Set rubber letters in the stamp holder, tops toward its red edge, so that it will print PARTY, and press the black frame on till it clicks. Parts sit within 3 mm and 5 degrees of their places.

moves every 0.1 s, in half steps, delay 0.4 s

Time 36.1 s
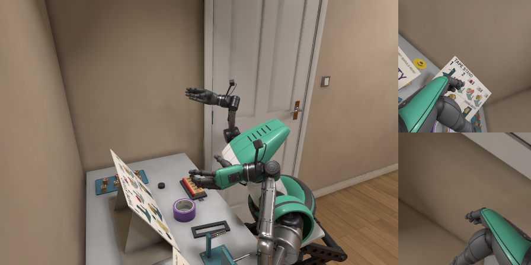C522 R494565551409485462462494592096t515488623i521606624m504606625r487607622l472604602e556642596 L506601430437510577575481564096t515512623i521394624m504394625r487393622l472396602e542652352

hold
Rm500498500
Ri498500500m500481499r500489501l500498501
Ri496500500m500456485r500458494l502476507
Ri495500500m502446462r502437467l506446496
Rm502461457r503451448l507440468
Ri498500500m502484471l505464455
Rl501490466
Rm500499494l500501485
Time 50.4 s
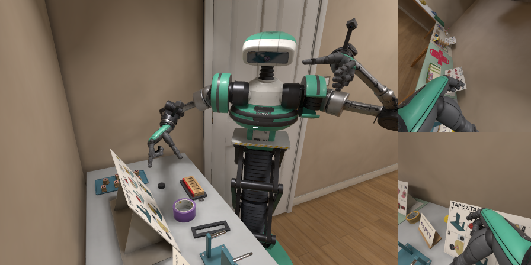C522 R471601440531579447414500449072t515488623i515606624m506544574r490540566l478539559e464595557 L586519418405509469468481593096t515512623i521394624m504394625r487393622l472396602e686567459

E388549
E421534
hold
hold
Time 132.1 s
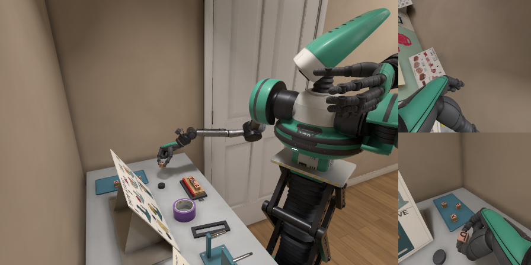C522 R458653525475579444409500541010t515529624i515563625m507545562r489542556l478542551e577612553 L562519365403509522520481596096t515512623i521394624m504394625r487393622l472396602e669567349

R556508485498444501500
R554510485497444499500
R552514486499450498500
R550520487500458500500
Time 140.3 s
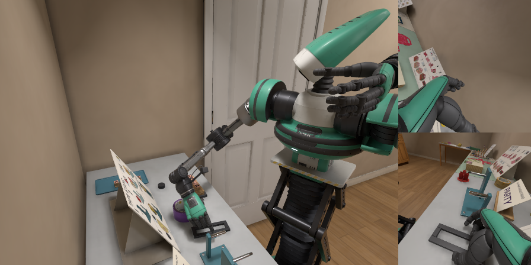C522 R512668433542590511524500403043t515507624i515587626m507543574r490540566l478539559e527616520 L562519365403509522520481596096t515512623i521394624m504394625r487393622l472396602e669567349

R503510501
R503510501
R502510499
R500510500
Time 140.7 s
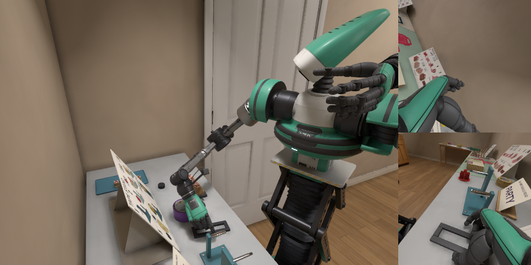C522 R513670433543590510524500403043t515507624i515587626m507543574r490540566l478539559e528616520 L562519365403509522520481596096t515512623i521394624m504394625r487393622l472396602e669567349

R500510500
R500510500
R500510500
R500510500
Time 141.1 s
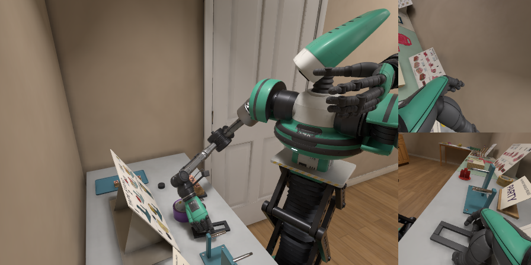C522 R513672433543590510524500403043t515507624i515587626m507543574r490540566l478539559e528617520 L562519365403509522520481596096t515512623i521394624m504394625r487393622l472396602e669567349

R501498502
R503498501
Rt499500500
hold
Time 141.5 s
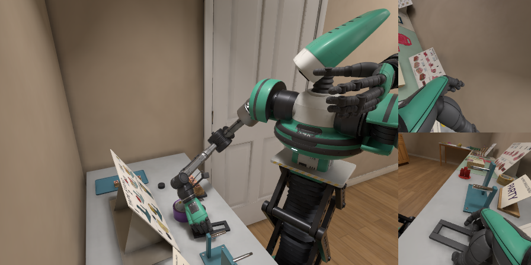C522 R513674433543590510524500403044t517506624i515587626m507543574r490540566l478539559e529617519 L562519365403509522520481596096t515512623i521394624m504394625r487393622l472396602e669567349

hold
hold
Rt500504500i500498499
Rt500505500i500496500
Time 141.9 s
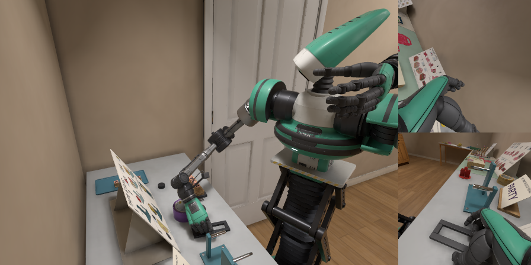C522 R513674433543590510524500403043t515507624i515587626m507543574r490540566l478539559e529617519 L562519365403509522520481596096t515512623i521394624m504394625r487393622l472396602e669567349

Rt500505500i500495500
Rt500505500i500495500
Rt499504500i500495500
Rt499504500i500495500
Ri500495500
Rt499500500i500499500
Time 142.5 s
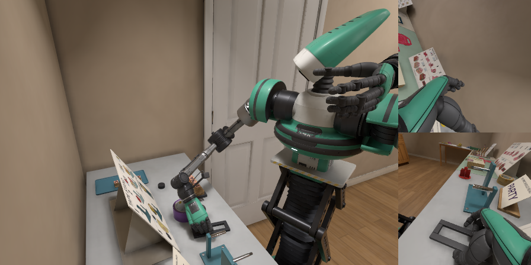C522 R513674433543590510524500403036t516512624i515581625m507543574r490540566l478539559e529617519 L562519365403509522520481596096t515512623i521394624m504394625r487393622l472396602e669567349

Rt501511499i501489499m500500499r500500498l501500499
Rt501522496i502479495m500500497r500500497l501501497
Rt502529494i503472493
Rm500500497r500500497l501501497
Rt502531493i504472492m500500497r500500497
Rm500500497l500500498
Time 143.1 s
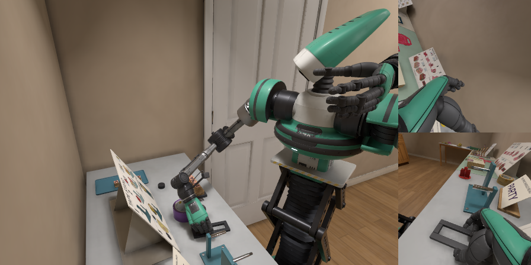C522 R513674433543590510524500403030t515514624i515576625m507543573r490540565l479539558e529617519 L562519365403509522520481596096t515512623i521394624m504394625r487393622l472396602e669567349

Rm500500497r500500497l500500498
hold
Rm500500497r500501497l500501498
hold
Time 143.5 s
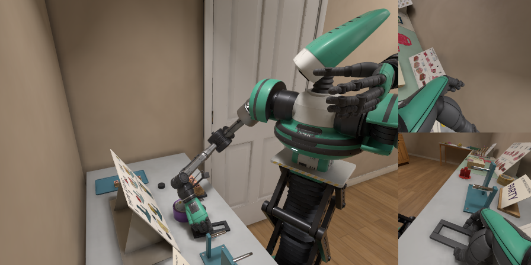C522 R513674433543590510524500403030t515515624i516576625m507543568r490540561l479540555e529617519 L562519365403509522520481596096t515512623i521394624m504394625r487393622l472396602e669567349

hold
Rm500501498r500501498l500501499
R500496500
R500476500
R499452504m500501499r500502499l500500499
R496432522500510500500
R490426543500522500500
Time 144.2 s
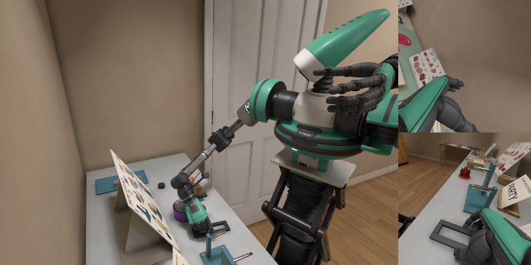C522 R513674433543590510524500403030t515515624i516576625m507544564r490541557l478541552e529617519 L562519365403509522520481596096t515512623i521394624m504394625r487393622l472396602e669567349

R483440568500536500500
R480460584499548498500t504531492i502472492
R480474592499552498500
R480480592499554498500e573460595
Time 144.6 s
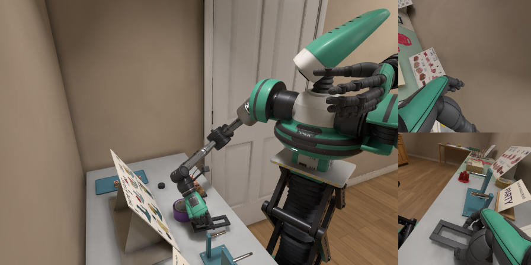C522 R512663436543590508519500402031t515515624i516576625m507545563r490543556l478542551e528612528 L562520365403509522520481596096t515512623i521394624m504394625r487393622l472396602e669567349

R478488593499554498500
R479494594500554500500
R478496597502554499500
R478500599502554499500
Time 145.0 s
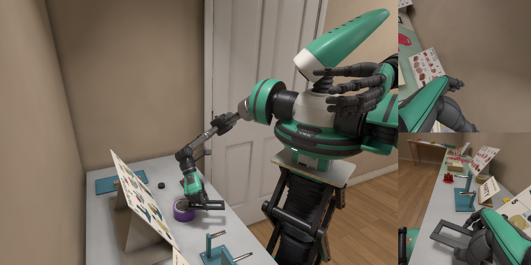C522 R508655453543590493485499401030t516515624i515576625m507545563r490543556l478542551e539602550 L562519366403509522520481596096t515512623i521394624m504394625r487393622l472396602e669567349

R478502599502554499500
R478506599502556499500t502530493e613524492
R478508599500554500500e613544467
R481512594499552498500e594532467
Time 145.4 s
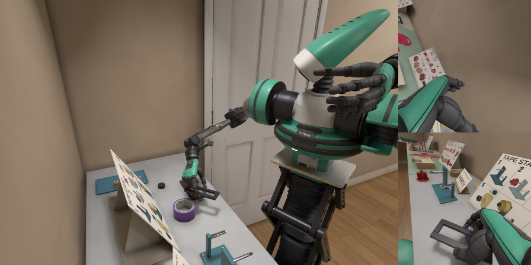C522 R504653471537590476448499415030t516515624i515576625m507545563r490543556l478542551e562601560 L562519365403509522520481596096t515512623i521394624m504394625r487393622l472396602e669567349

R484516584501546497500e567512479
R485518574502536499500e549516476
R488520556500522500500e531526472
R492520536500510500500e512520479
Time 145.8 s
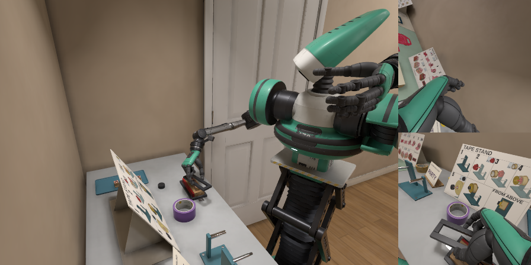C522 R499653491525590463419499441030t516515624i515576625m507545563r490543556l478542551e584606557 L562519365403509522520481596096t515512623i521394624m504394625r487393622l472396602e669567349

R496512516e503508491
hold
hold
Rt501530492
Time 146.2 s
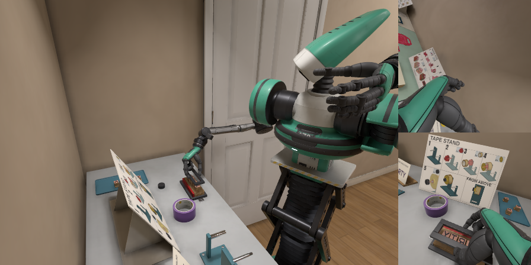C522 R496657504517589459408499461030t516515624i515576625m507545563r490543556l478542551e591610552 L562519365403509522520481596096t515512623i521394624m504394625r487393622l472396602e669567349

hold
R500502494502500499500
R501502489502498499500
R500502487502498499500
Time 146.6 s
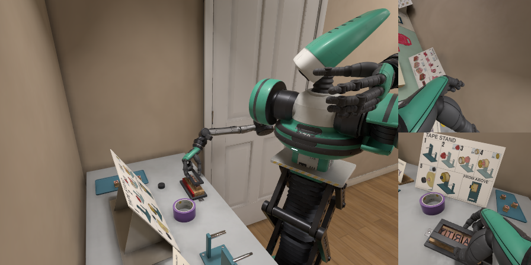C522 R495658506517590459408499461030t516515624i515576625m507545563r490543556l478542551e591610552 L562519365403509522520481596096t515512623i521394624m504394625r487393622l472396602e669567349

R501502489502498499500
R501504491
R501506491502500499500
R501508496
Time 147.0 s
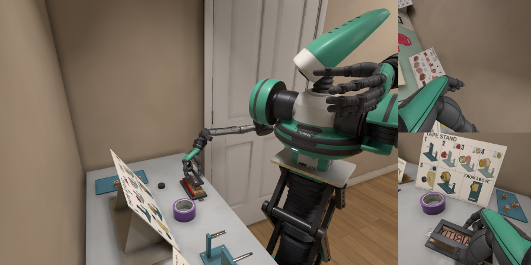C522 R496659504517590460408500460030t515515624i515576625m507545563r490543556l478542551e590610552 L562519365403509522520481596096t515512623i521394624m504394625r487393622l472396602e669567349

R499506498
R500508500
R500508500
R500510500
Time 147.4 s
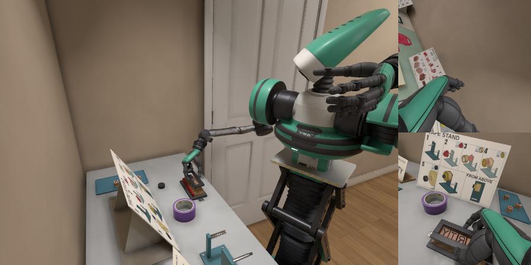C522 R496660502518590461408501460030t515515624i515576625m507545563r490543556l478542551e590611552 L562519365403509522520481596096t515512623i521394624m504394625r487393622l472396602e669567349

R500510500
R500512500
R501512502
R501510502
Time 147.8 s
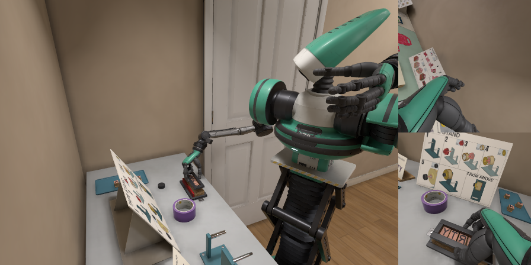C522 R496662502518590461408501460030t515515624i515576625m507545563r490543556l478542551e590611551 L562519365403509522520481596096t515512623i521394624m504394625r487393622l472396602e669567349

R500510500
R500510500
R500510500
Rt501530493
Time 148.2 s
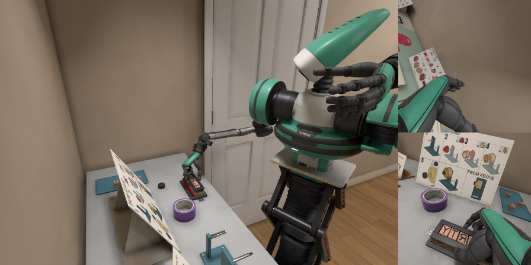C522 R496664502518590461408501460030t515515624i515576625m507545563r490543556l478542551e590612551 L562519365403509522520481596096t515512623i521394624m504394625r487393622l472396602e669567349

R500498500
hold
R500500500
hold
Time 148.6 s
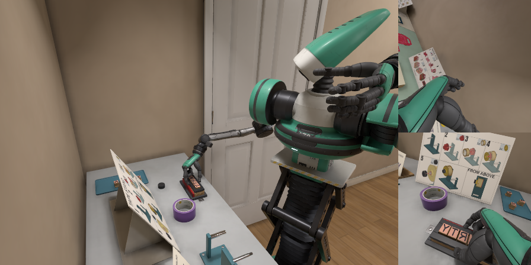C522 R496666502518590461408501460030t515515624i515576625m507545563r490543556l478542551e590612550 L562519365403509522520481596096t515512623i521394624m504394625r487393622l472396602e669567349

hold
hold
Rt501525495i503477495
Rt500509499i501491499
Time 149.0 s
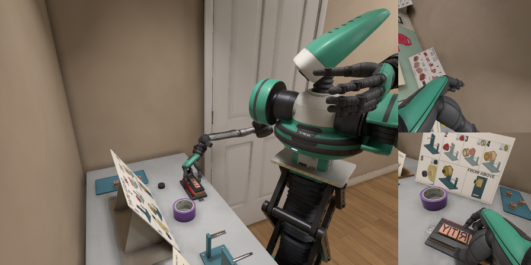C522 R496666502518590461408501460031t515515624i515576625m507545563r490543556l478542551e590612550 L562519365403509522520481596096t515512623i521394624m504394625r487393622l472396602e669567349

Rt500499500i500501500
Rt500499500i500501500
Rt500499500i500501500
Rt500498500i500501500
Rt500495500i500504500m500500501r500499501l500500501
Rt500496500i500506500m500499505r500498504l501499504
Rt500499500i500503500m500498507l501497504
Rm500498508r500498506l500499504
Rm500500506r500500504l500500503
Rt500501500r500500504l500500503
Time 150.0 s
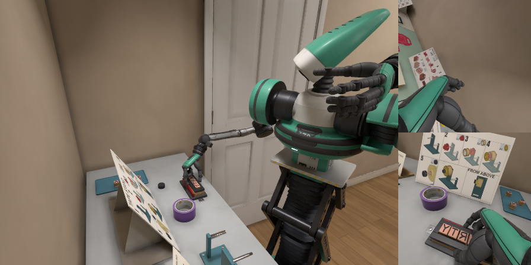C522 R496666502518590461408501460038t515510624i515581625m507545563r490543556l478542551e590612550 L562519365403509522520481596096t515512623i521394624m504394625r487393622l472396602e669567349

Rm500501502r500500502
R500496500r500500502l500500502
R500490500r500500502l501500502
R500482500
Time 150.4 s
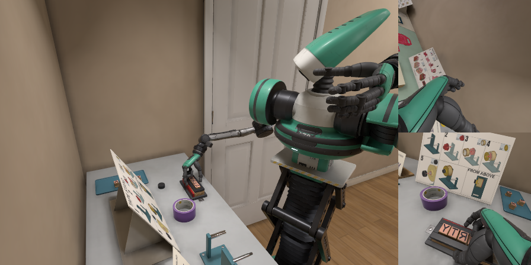C522 R496666502518590461408501460038t515510624i515583625m507543572r490541563l478540556e590612550 L562519365403509522520481596096t515512623i521394624m504394625r487393622l472396602e669567349

R500478500r500499501
R500484500
hold
hold
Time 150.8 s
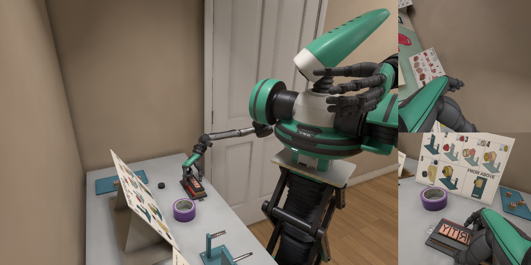C522 R496664502518590461408501460038t515510624i515583625m507544574r490541565l479539559e590612551 L562519365403509522520481596096t515512623i521394624m504394625r487393622l472396602e669567349

hold
R501498502t500505500i500495500
R501496504499500503500t500510500i500489500
Rt500511500i500489500
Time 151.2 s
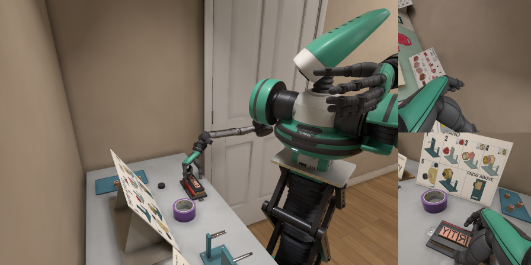C522 R496662502518590461408501460038t515510624i515583625m507544574r490540566l479539560e590611551 L562519365403509522520481596096t515512623i521394624m504394625r487393622l472396602e669567349

Rt501507499i501494499r500500499
Rt500499500i500498500r499500500
Rt500502500i500499500
Rt500508499i501491499m500499499r500500499l500500499
Rt500501500i500499500m500500501r501500500l500499500
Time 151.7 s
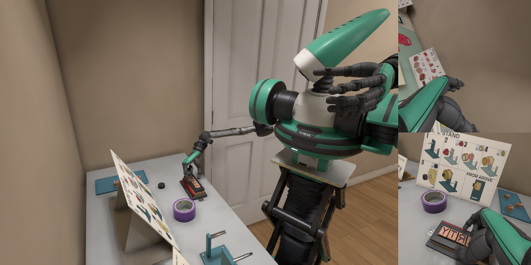C522 R496661503517590461408500460022t515521624i515572625m507544574r490540566l479539560e591611551 L562519365403509522520481596096t515512623i521394624m504394625r487393622l472396602e669567349

Rt500504499i500496499m499500500
Rt499498501i499504501m500500501r500500501
Rt500499501
Rt500498501
hold
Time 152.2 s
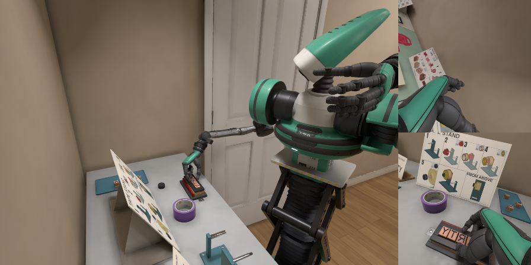C522 R496661503517590461408500460017t515524624i516568625m507544574r490540566l479539559e591611551 L562519365403509522520481596096t515512623i521394624m504394625r487393622l472396602e669567349

R500504500
R500510500
R502514499
R502514499
R500514500
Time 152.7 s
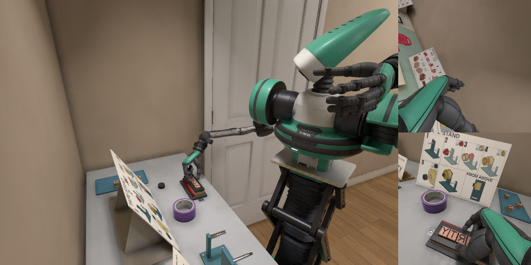C522 R496662503517590461408500460019t515523625i515570626m507543574r490540566l479539560e590611551 L562519365403509522520481596096t515512623i521394624m504394625r487393622l472396602e669567349

R501518502i500501500
R503520501
R503522501
R503522501t499501499i499502500
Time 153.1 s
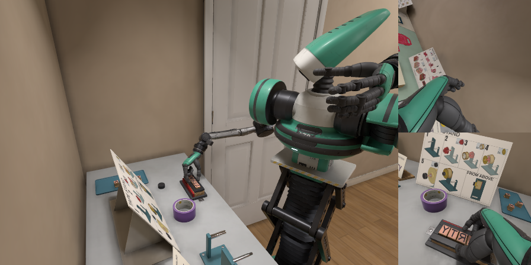C522 R496663503516590461408499460019t515522625i515570625m507543574r490540566l479539560e590612550 L562519365403509522520481596096t515512623i521394624m504394625r487393622l472396602e669567349

R503522501
R503524501i498503501
Rt499506499i499499500r500500499
Rt500515498i500491499m500500497r500500498l500501498
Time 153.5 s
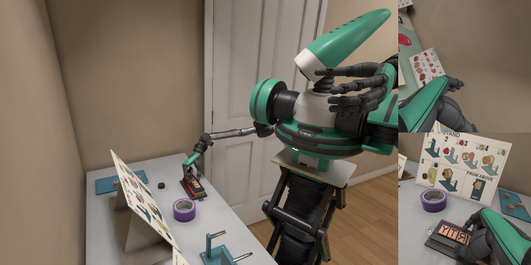C522 R496664503515590460408498460020t516522625i516569625m507543574r490540566l479539560e590612550 L563519365403509522520481596096t515512623i521394624m504394625r487393622l472396602e669567349

Rt501524494i502482495r500500497l501500497
Rt501527492i502478493m500500497r500500497l501501497
R503524501t501524493i502481494m500500497r500500497l501501497
Rt500517496i501491498m500500497r500500497
Rt499513498i500496500l500500498
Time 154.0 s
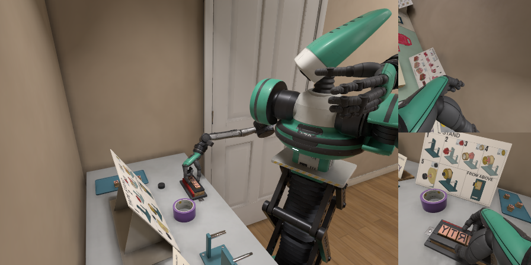C522 R495664503515590460408498460020t516522624i516569624m507544573r490540565l478539558e590612550 L563519365403509522520481596096t515512623i521394624m504394625r487393622l472396602e669567349

R502512499t499510498i499499500l500500499
R502498499t499501500i499506502m500500503r500500502l500500502
R500480500t499493500i499513502m499500505l500499504
R500458500t499491500i499513502m499500505r499501504
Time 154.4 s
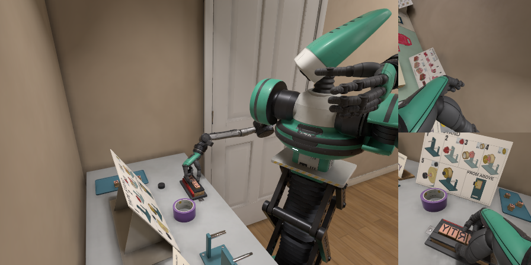C522 R496664503516590461408499460015t517524624i517563623m507544569r490540561l479540555e590612550 L563519365403509522520481596096t515512623i521394624m504394625r487393622l472396602e669567349

R508434500495500497500t499492500m500500502r500501504l500499502
R523416499490500495500m500500501r500500502l500500502
R544410501485498492500r500500501e536490495
R565412501480498489500e554498477
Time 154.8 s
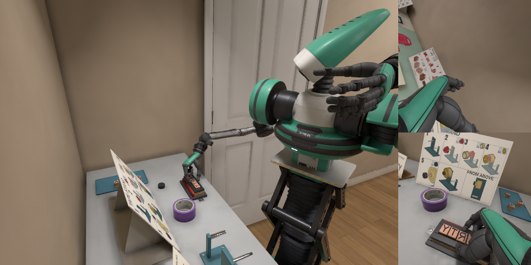C522 R496662503517590461408500460022t516521624i516573625m506543572r490540563l479539557e591611551 L562519365403509522520481596096t515512623i521394624m504394625r487393622l472396602e669567349

R574424502480500489500e563494474
R571440501482500491500
R557458501487498491500
R540472500492498494500
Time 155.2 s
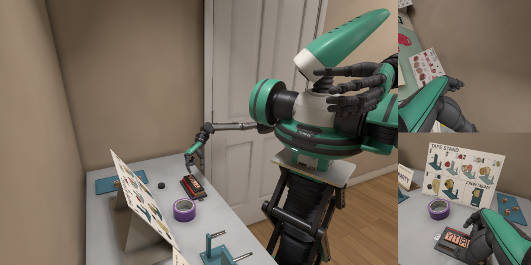C522 R502644503520586454408500460031t515515624i515578626m506543574r490540566l478539560e598608550 L562519365403509522520481596096t515512623i521394624m504394625r487393622l472396602e669567349

R523486499
R510494499
R502498499
hold
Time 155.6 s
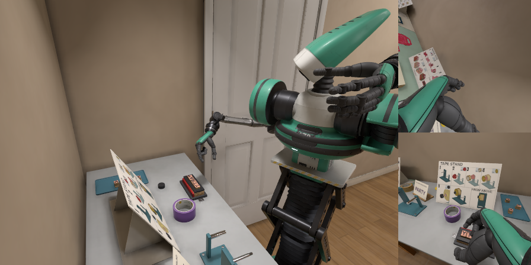C522 R516632503525580445408501460031t515515624i515578626m506543574r490540566l478539560e609605547 L563519365403509522520481596096t515512623i521394624m504394625r487393622l472396602e669567349

hold
hold
hold
hold
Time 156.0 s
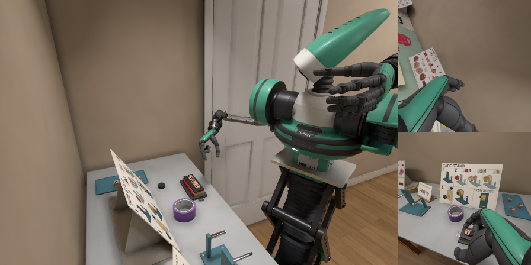C522 R518631502526579444408501460031t515515624i515578626m506543574r490540566l478539560e610605547 L562519365403509522520481596096t515512623i521394624m504394625r487393622l472396602e669567349

hold
hold
hold
hold
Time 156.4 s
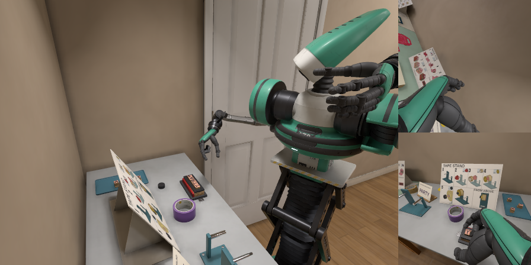C522 R518631502526579444409501460031t515515624i515578626m506543574r490540566l478539560e610605547 L562519365403509522520481596096t515512623i521394624m504394625r487393622l472396602e669567349

hold
hold
